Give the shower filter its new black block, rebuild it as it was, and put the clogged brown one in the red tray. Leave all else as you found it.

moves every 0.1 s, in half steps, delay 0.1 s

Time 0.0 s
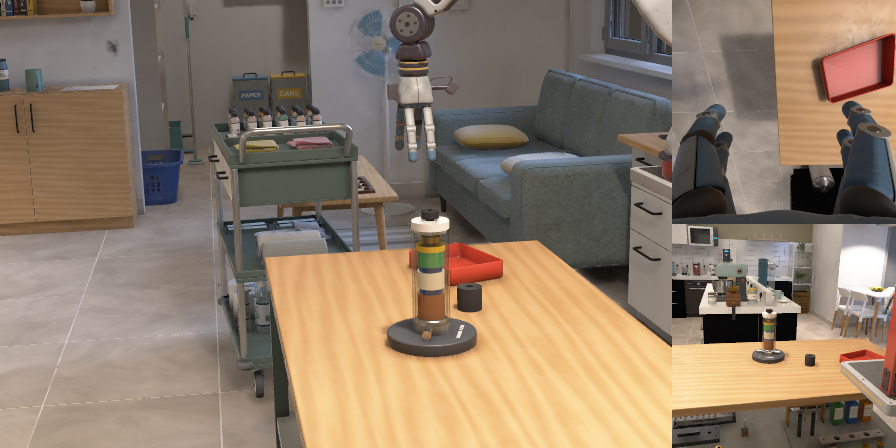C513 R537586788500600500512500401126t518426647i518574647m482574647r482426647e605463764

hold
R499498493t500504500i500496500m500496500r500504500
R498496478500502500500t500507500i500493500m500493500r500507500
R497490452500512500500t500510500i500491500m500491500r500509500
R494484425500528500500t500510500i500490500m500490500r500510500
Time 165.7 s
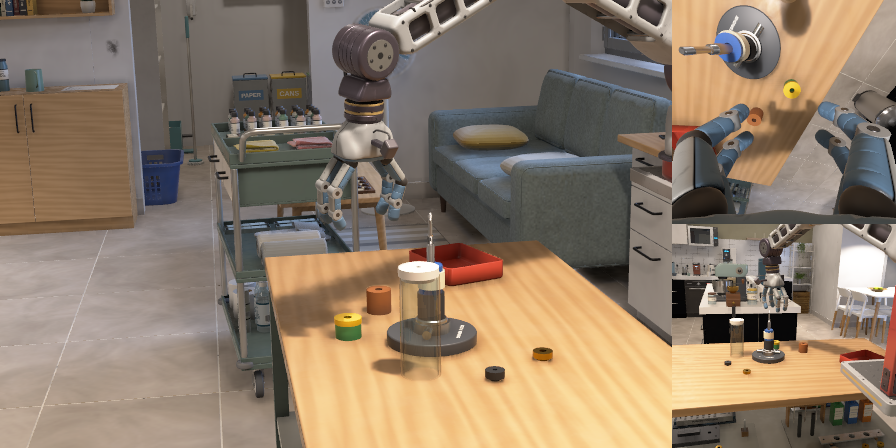C513 R504594656496600508416501446076t518454647i518546646m482546647r482454646e583502695

R466614520490468494500
R476610514491474495500
R483596509493480496500
R492568502497488498500
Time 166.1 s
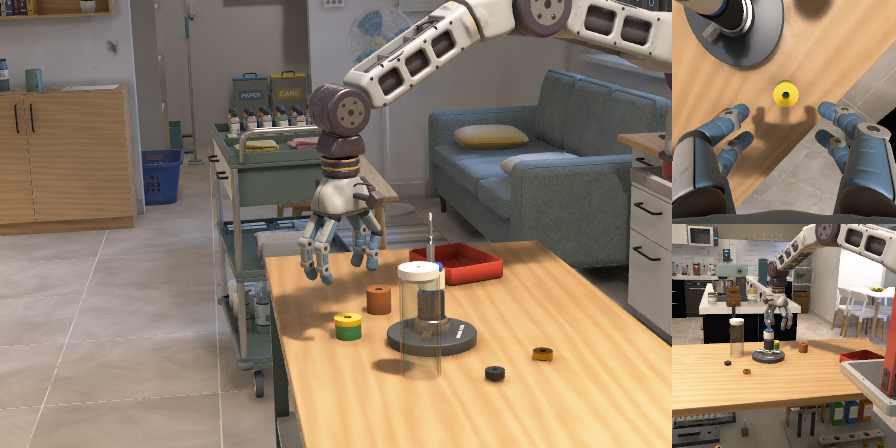C513 R498616659499600501429500430076t518454647i518546646m482546647r482454646e576518697

R496542502
R500518500
R500508500
hold
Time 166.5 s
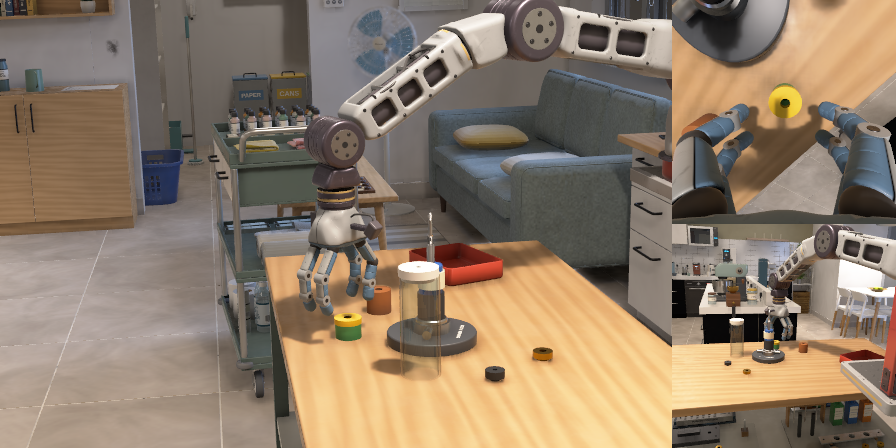C513 R497624660500600500431500427076t518454647i518546646m482546647r482454646e575522697

hold
hold
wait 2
R500508500t500504500i500496500m500496500r500504500
R498518499t500507500i500493500m500493500r500507500
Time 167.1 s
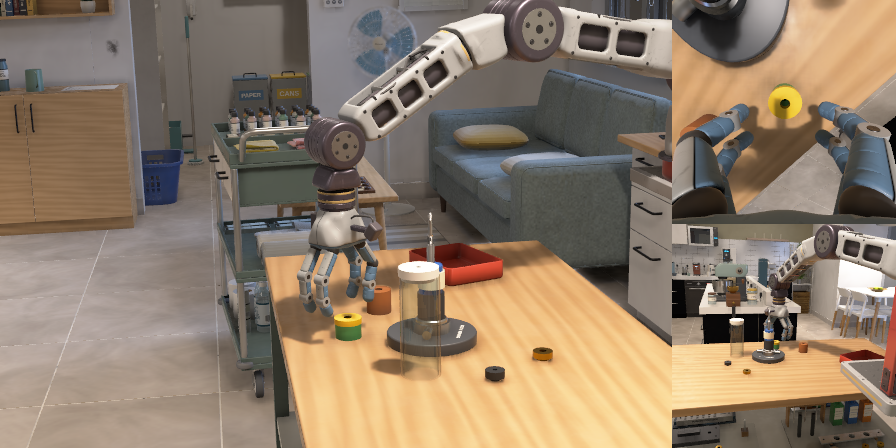C513 R497624660500600500431500427076t518454647i518546646m482546647r482454646e575522696

R498532499t500510500i500490500m500490500r500510500
R500540500t500511500i500489500m500489500r500511500
R500536500t500511500i500488500m500489500r500512500
R500526500t500511500i500488500m500488500r500512500
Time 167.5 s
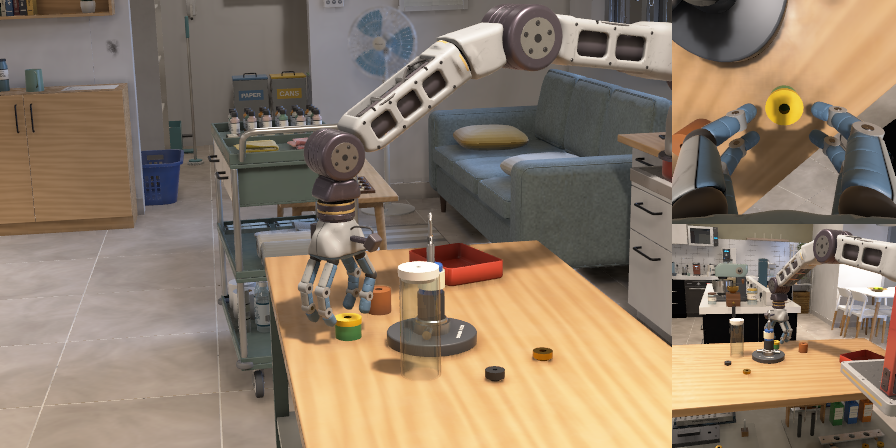C513 R497631660500600500431500427053t518466647i518535647m482535647r482465646e574528696

Rt500511500i500488500m500488500r500512500
R500504500t500511500i500488500m500488500r500512500
Rt500499500i500501500m500489500r500511500
Rt500503499i500494498m500498499r500502499
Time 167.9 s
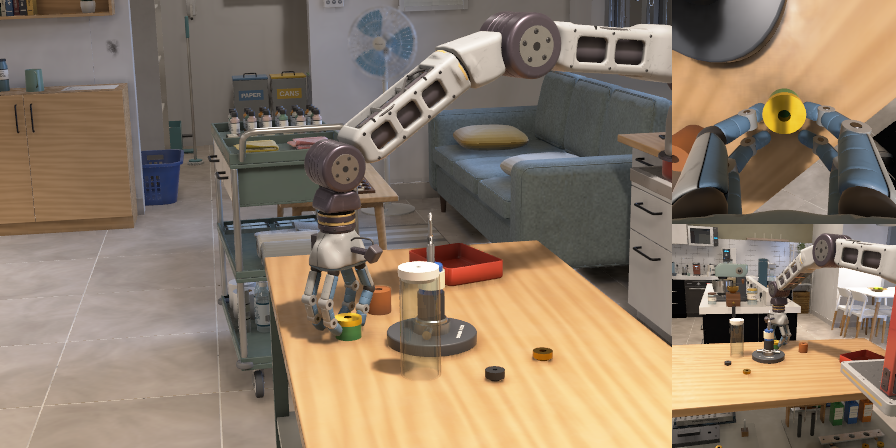C513 R497633660500600500431500427035t518476648i518526648m482521647r482479647e573529696

Rt500507497i500489496m500496497r500503497
Rt500511496i500485495m500493496r500506496
hold
Rt500511497i500484496m500494498r500506499
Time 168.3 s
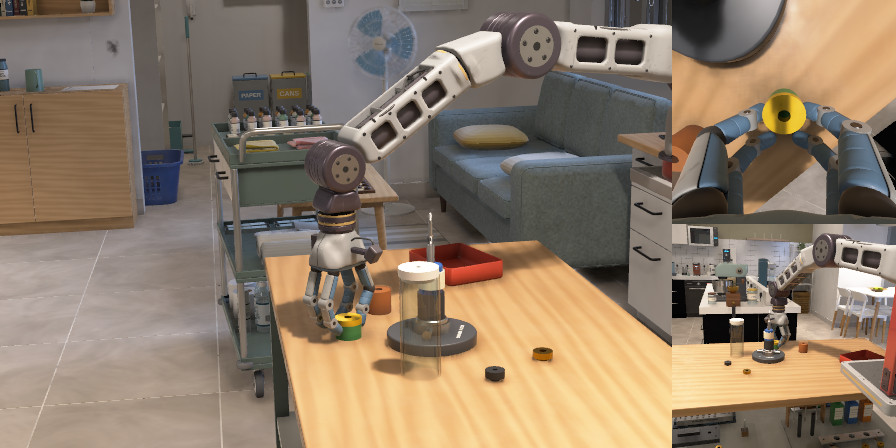C513 R497633660500600500431500427034t518476646i518526646m482514644r482485643e573529696

Rr500503500
Rm500499500
hold
R500496500
R500488500
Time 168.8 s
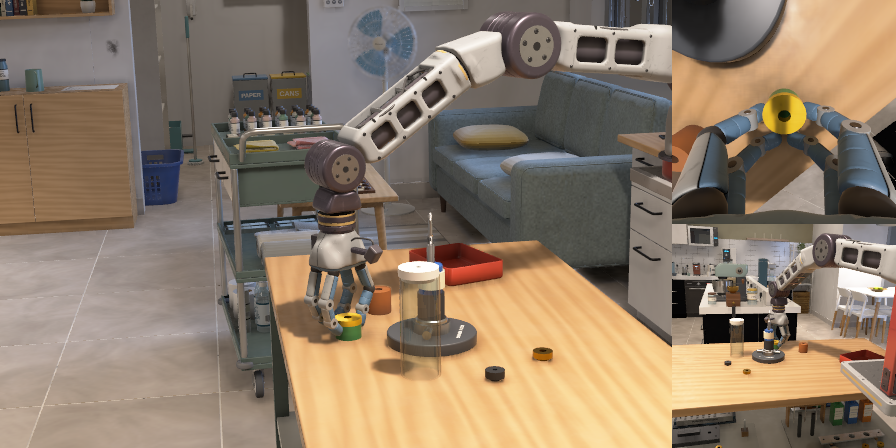C513 R497633660500600500431500427034t518476647i518525647m482511643r482489643e573529696

R500472500500498500500
R500452500500496500500
R502430497500488500500
R503410495500476500500
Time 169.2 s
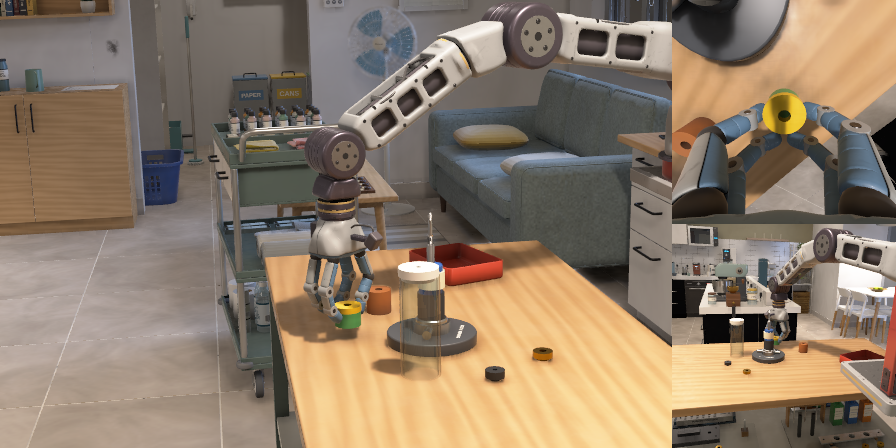C513 R497624659500600500434500425034t518476647i518525647m482511643r482489643e575522696

R509394492500466500500
R518386489500460500500
R527384485501458498500
R535384483501456498500
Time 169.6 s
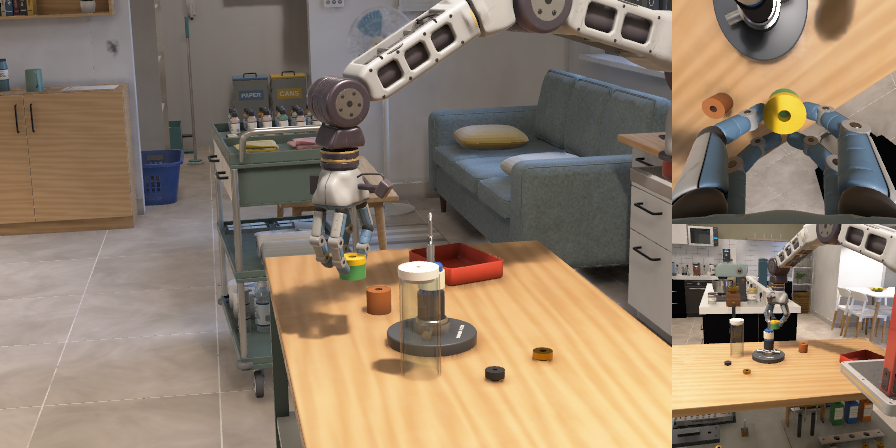C513 R500602657499600500455500411034t518476647i518525647m482511643r482489643e580506697

R547390478501456498500
R559396474500456500500
R567410471500458500500
R577424470500460500500
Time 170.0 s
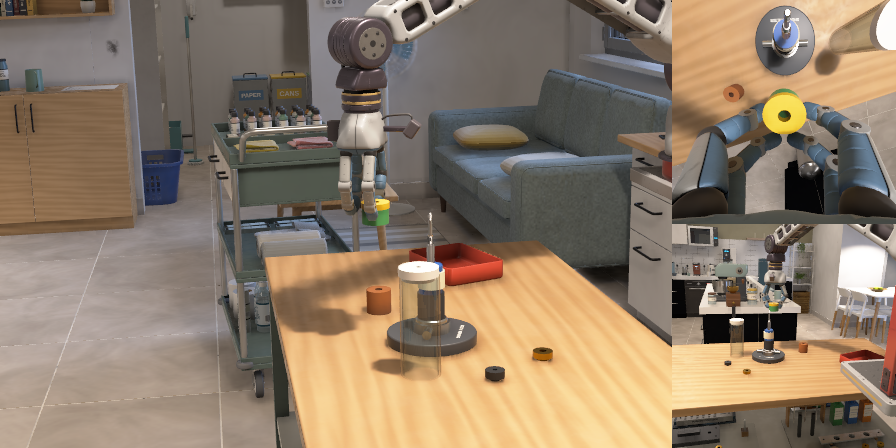C513 R511581652499600500484500401034t518476647i518525647m482511643r482489643e590489697

R576446472501466498500
R570470473501472498500
R555496481501480498500
R540514486
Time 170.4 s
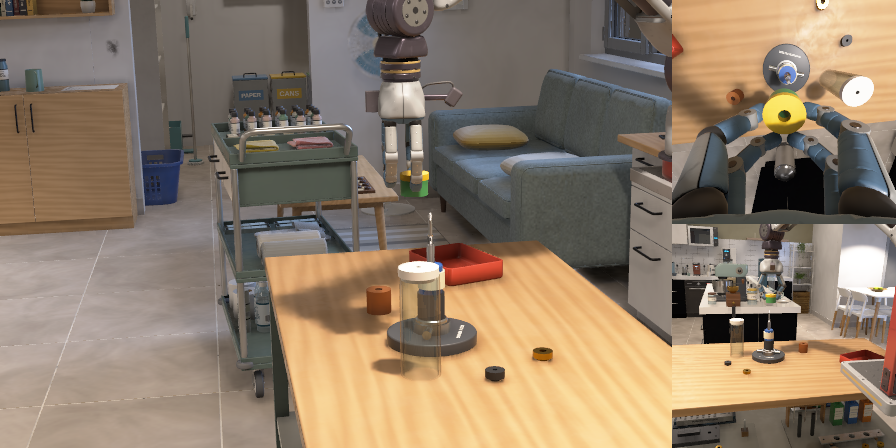C513 R525574647499600500505500400034t518476647i518525647m482511643r482489643e599478696

R523522492498496499500
R511522497498498499500
R503514499
R500510500
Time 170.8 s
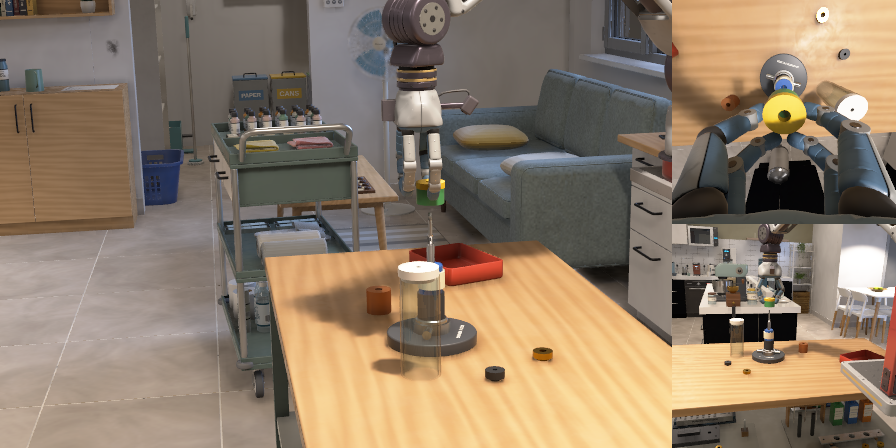C513 R528578646500600500507500400034t518476647i518525647m482511643r482489643e600478695

R500504500
R500502500
hold
hold
hold
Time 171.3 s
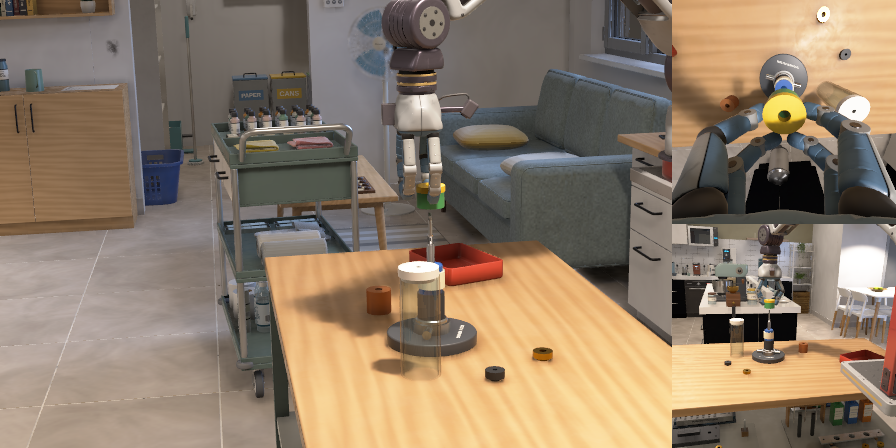C513 R528579646500600500507500400034t518476647i518525647m482511643r482489643e600478695

hold
R500510500
R498520499
R498536499
R498546499
R500558500
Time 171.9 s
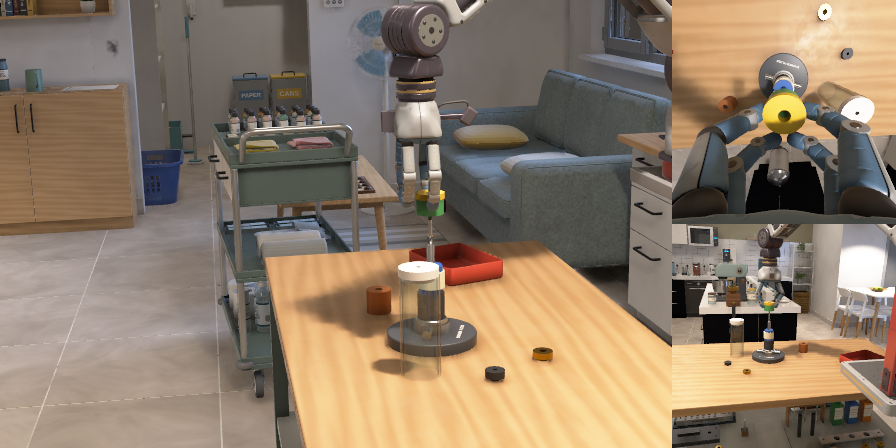C513 R528584646500600500507500400034t518476647i518525647m482511643r482489643e598480694

R500564500
R500566500
R500562500
R500546500
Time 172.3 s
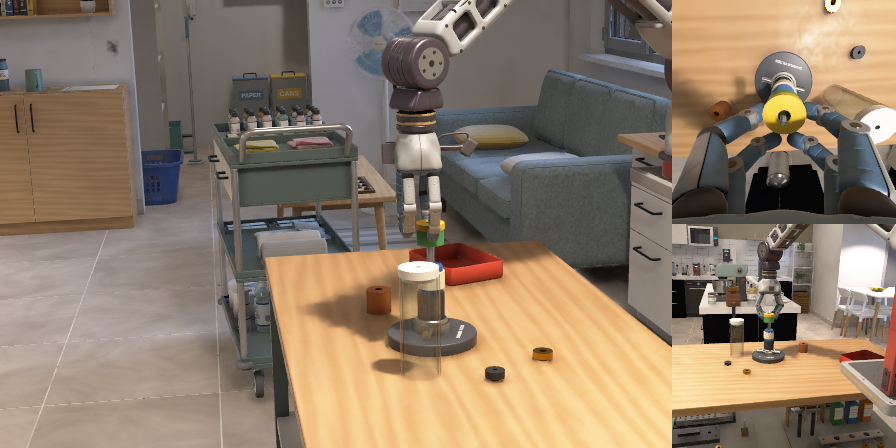C513 R528596646500600500507500400034t518476647i518525647m482511643r482489643e595486691

R500528500
R500512500
R500506500
R500504500
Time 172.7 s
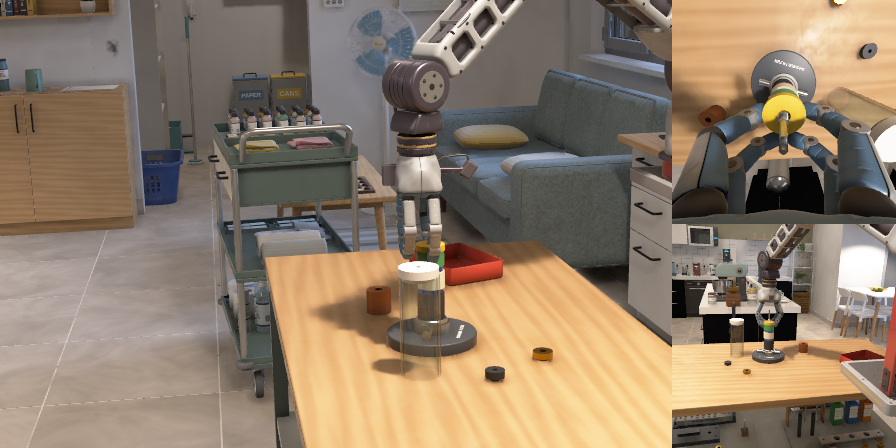C513 R528602646500600500507500400034t518476647i518525647m482511643r482489643e594488691

hold
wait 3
R500502500502502501500t500506499i500492498
R500502500502504501500t500501500i500499500
R500502500500504500500t500499500i500501500m500501500r500499500
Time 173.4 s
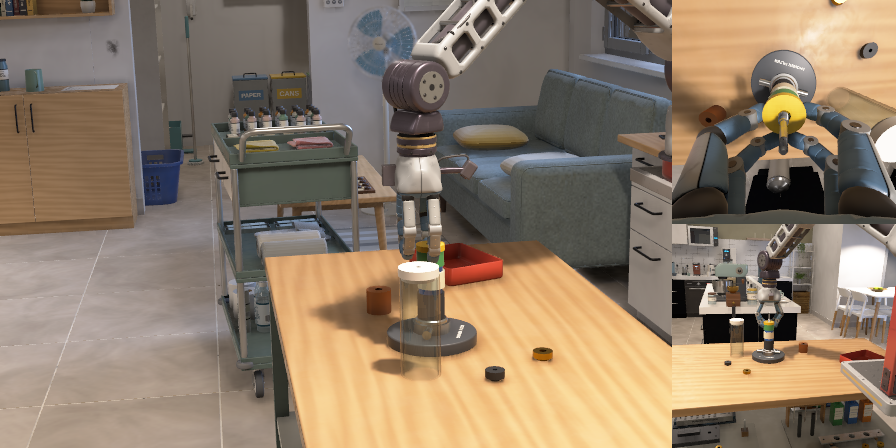C513 R528602646500600500506500400035t518475647i518526647m482511643r482489643e594488691

hold
Rt500499500i500501500m500502500r500498500
Ri500501500m500502500r500498500
Rt500495500i500505500m500506501r500494501
Rt500492500i500508500m500516503r500484503
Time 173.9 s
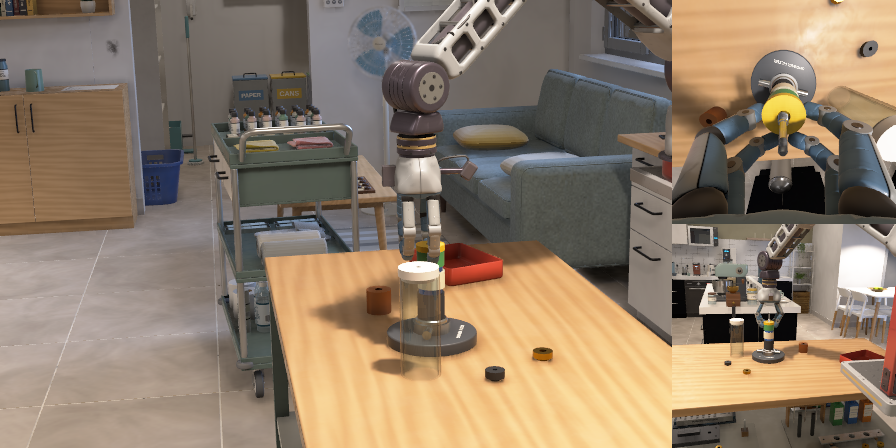C513 R528602646500600500505500400039t518473647i518528647m482513643r482487643e594488691

Rt500490500i500510500m500520503r500480503
Rt500490500i500511500m500520503r500480503
Rm500514501r500486501
Ri500503499
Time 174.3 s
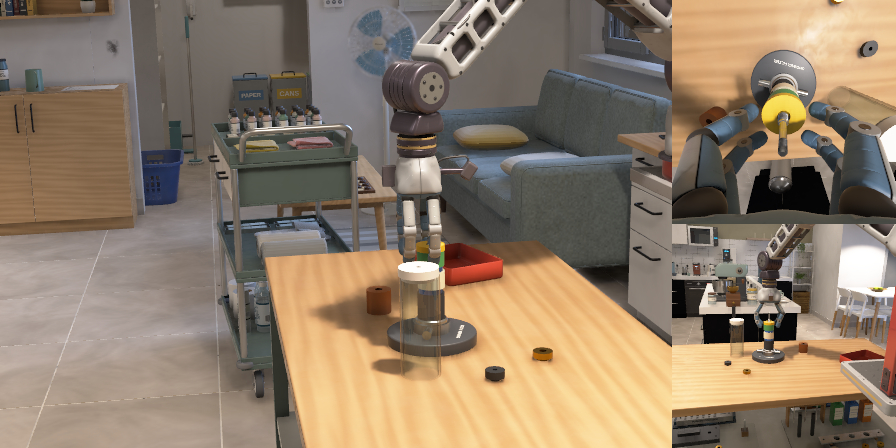C513 R528602646500600500505500400062t518461647i518539647m482534647r482466647e594488691

Rt500499500m500504500r500496500
R500494500m500503500r500497500
R500482500
R500460500i500500501
